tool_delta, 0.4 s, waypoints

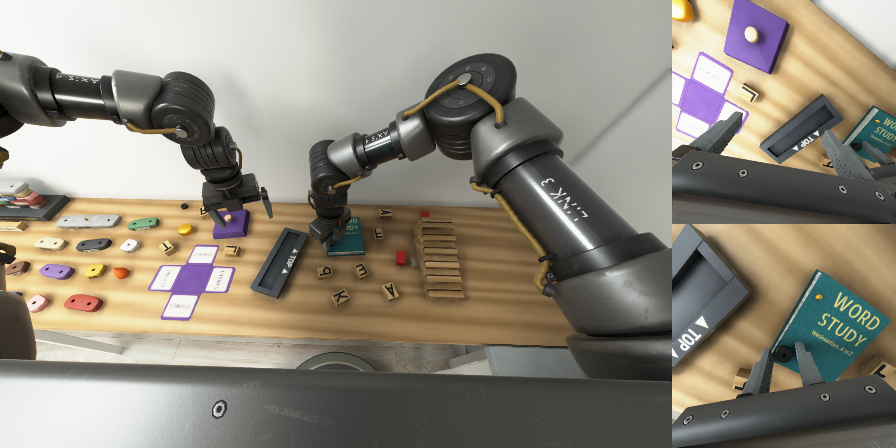R -14 562 358, 0 100 0, 70 0 71, 32. L -233 455 364, 0 100 0, 96 0 29, 110. Base. Camera 1400, 0 80 60, 100 0 0

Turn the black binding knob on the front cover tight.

R501500500500500394500 L500500500 B500500500
